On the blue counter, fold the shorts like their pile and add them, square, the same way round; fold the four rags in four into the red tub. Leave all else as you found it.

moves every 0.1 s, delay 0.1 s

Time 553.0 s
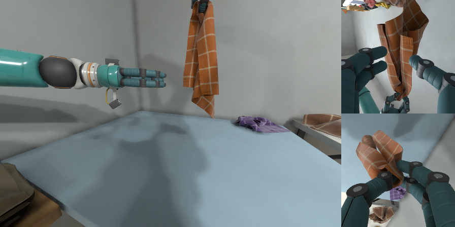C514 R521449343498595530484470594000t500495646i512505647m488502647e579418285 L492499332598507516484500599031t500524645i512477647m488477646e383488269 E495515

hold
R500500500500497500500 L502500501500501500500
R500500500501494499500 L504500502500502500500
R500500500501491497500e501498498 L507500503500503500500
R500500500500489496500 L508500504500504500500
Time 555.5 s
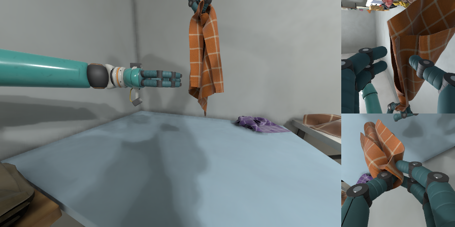C514 R521449343497595531430476567000t500495646i512505647m488503647e580420286 L504499338600505494506500600031t500524645i512477647m488477646e400489282 E495515

hold
hold
hold
hold
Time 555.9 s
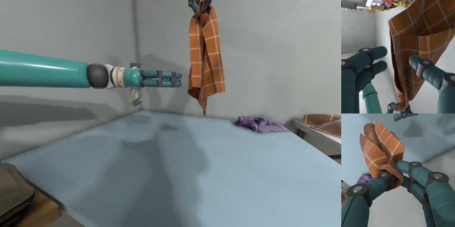C514 R520449343497595531430476567000t500495646i512505647m488503647e580420286 L504499338600505494506500600031t500524645i512477647m488477646e400489282 E495515

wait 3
L503500500t500499500
L506499499t500493498i500506499m500505499
L510499498t500497500i500503500m500503500
L512499497t500493498i500506498m500506499
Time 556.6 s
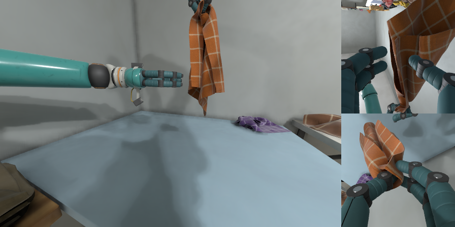C514 R520449343497595531430476567000t500495646i512505647m488503647e580420286 L505499337600505494506500600028t500523645i512477646m488477646e401489282 E495515

L513499497t500485495i500512496m500512497
L513499497t500498500i500502500m500501500
L513500498t500506503i500496502m500497502
L513500499t500510504m500494502
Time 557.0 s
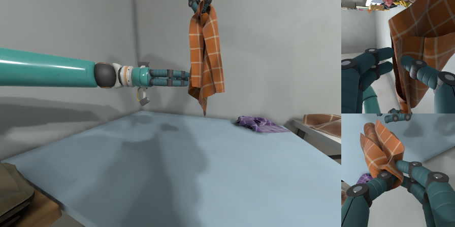C514 R521449343497595531430476567000t500495646i512505647m488503647e580420286 L511498336600505494506500600008t500511642i512487644m488486644e403490284 E495515

L514501500
L513501500
L510500500
L507500500
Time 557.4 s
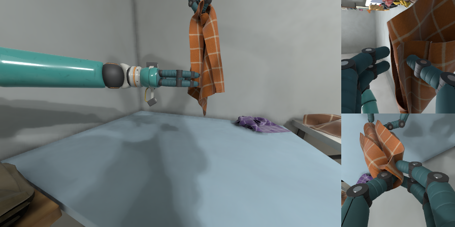C514 R521449343497595531430476567000t500495646i512505647m488503647e580420286 L516499336600505494506500600024t500521646i512480647m488480646e407490285 E495515

hold
L501500500
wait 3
Lt500495500i500504500m500504500
Lt500494500i500505500m500505500
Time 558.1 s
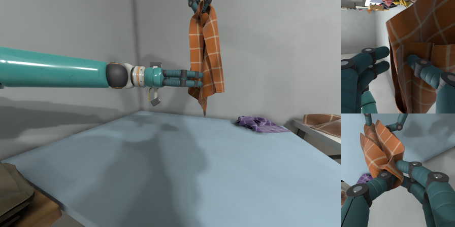C514 R520449343497595531430476567000t500495646i512505647m488503647e580420286 L518499336600505494506500600024t500521646i512480647m488480646e408490286 E495515

Li500505500
Lt500494500i500505500m500505500
Lt500494500i500505500m500505500
Lt500494500i500505500m500505500
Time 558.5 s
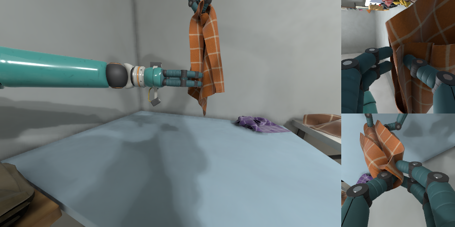C514 R520449343497595531430476567000t500495646i512505647m488503647e580420286 L518499336600505494506500600013t500515646i512485647m488485647e408490286 E495515

Lt500494500i500505500m500505500
Lt500494500i500505500m500505500
Lt500494500i500505500m500505500
Lt500494500i500506500m500505500
